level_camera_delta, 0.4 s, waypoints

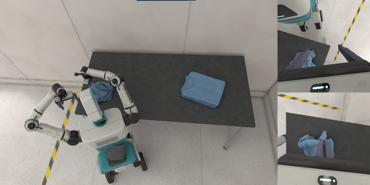R -607 1605 1066, -15 98 13, 15 -11 98, 7. L -690 1478 789, 0 100 0, -95 0 -32, 128. Base. Camera 2553, -8 86 51, 100 9 0

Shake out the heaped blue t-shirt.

R524440499508508519501 L500500500 B500500500
